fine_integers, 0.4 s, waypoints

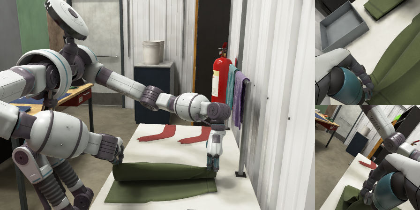R 407 -289 948, 1 41 -91, 0 91 41, 0, tips 21 57 150, 32 65 153, 5 69 153. L 823 -173 899, -1 27 -96, 0 96 27, 0, tips 22 -56 151, 32 -70 155, 5 -67 153. Base. Camera 729 -1372 1502, -13 96 -26, 99 13 0
40714,-28910,94822,77,30655,6613,0,2062,5740,14989,3219,6524,15302,546,6903,15300,82256,-17310,89917,5,-31053,-4305,0,2154,-5568,15107,3161,-7011,15513,513,-6725,15301,0,0,0

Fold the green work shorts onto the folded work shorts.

40727,-32260,89862,103,30578,7317,0,2482,8025,13885,2910,4915,14571,601,6137,14949,82317,-19251,86999,15,-31039,-4866,0,2561,-8152,13877,2877,-4610,14413,670,-6009,14935,-4,2,2
